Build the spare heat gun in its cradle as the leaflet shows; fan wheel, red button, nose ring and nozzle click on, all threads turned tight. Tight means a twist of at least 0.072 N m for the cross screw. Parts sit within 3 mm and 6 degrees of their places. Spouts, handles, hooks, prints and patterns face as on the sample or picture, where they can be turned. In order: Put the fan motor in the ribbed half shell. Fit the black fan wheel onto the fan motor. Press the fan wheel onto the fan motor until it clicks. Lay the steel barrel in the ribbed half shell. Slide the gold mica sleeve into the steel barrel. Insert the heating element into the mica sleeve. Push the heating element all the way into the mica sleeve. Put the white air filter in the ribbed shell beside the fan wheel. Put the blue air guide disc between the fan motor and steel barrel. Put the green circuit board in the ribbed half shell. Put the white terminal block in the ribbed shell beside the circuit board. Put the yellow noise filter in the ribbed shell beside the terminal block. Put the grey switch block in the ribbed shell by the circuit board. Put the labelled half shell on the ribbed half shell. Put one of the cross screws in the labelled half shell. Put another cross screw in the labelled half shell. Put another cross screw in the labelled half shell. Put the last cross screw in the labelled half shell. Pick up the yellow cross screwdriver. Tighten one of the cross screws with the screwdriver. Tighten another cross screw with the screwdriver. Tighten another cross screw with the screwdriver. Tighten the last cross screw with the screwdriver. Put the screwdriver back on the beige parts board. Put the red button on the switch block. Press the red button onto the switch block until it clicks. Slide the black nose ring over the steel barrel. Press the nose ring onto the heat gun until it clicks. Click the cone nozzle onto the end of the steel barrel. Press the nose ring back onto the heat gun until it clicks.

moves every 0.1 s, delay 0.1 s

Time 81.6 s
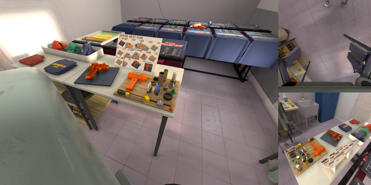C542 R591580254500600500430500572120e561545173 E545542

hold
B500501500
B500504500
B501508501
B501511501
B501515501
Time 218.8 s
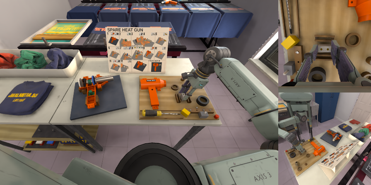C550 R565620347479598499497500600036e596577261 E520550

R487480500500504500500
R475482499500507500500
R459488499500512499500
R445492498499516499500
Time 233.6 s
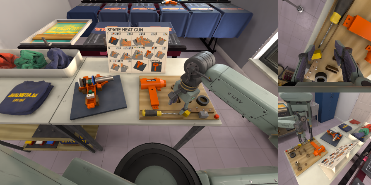C550 R550614323499600501450499587055e596567245 E520550

R522503497500489499500
R513502499500494499500
R506501499500497499500
hold
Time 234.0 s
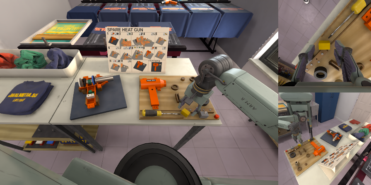C550 R561616321500600500435500576055e596568238 E520550

R500500500500500500500
hold
R500501501
R500505502
R500511504
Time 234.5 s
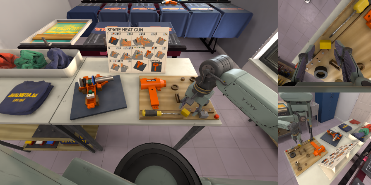C550 R562616321500600500435500576055e596568238 E520550

R500514503
R500514501
R500510500500501500500
R500505500
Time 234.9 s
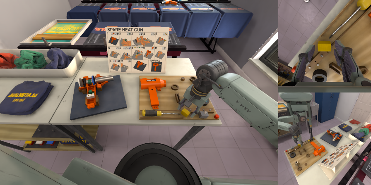C550 R562622322500600500435500576055e596570239 E520550

R500502500
hold
hold
R500500500500500500478
hold
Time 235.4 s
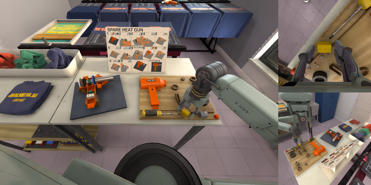C550 R562623322500600500435500576055e596571239 E520550

hold
hold
hold
hold
